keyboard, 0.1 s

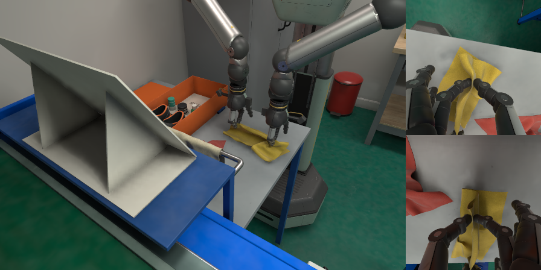R 104 648 905, 0 100 0, 56 0 83, 0, tips 0 -11 144, 23 77 145, 0 7 145, -23 86 142. L 229 652 793, -1 100 1, -51 0 -86, 0, tips 0 8 147, 23 -78 145, 0 -9 148, -23 -78 145. Base. Camera 711, -3 61 79, 100 5 0

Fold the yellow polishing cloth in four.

R> a3 s6 x1 L> a5 s5
